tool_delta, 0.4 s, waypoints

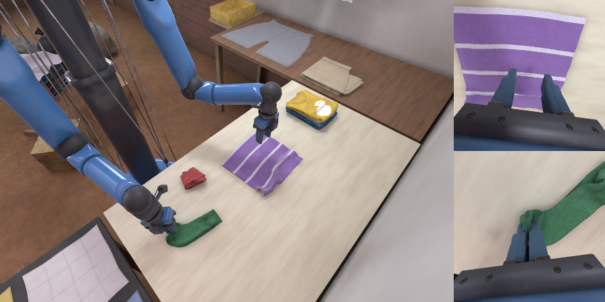R -210 790 279, 22 97 -2, 98 -22 2, 8. L 140 710 635, 0 100 0, 73 0 69, 42. Base. Camera 1566, -1 78 62, 100 2 0

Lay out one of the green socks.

R506546480541495470497 L500500500 B500500500
